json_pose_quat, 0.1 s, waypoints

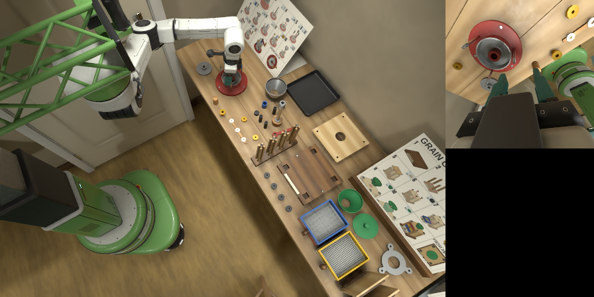R 759 132 140, -11 7 -99, -51 -86 -1, 52. Base. Camera 398 -536 1203, 15 34 -93, 86 -50 -4
{"arm": {"position": [0.759, 0.132, 0.140], "rotation": [0.021, -0.962, 0.263, 0.064], "gripper": 0.052}, "base": [0.000, 0.000, 0.000]}

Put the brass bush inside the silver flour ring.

{"arm": {"position": [0.715, 0.086, 0.137], "rotation": [0.006, -0.964, 0.264, 0.027], "gripper": 0.042}}
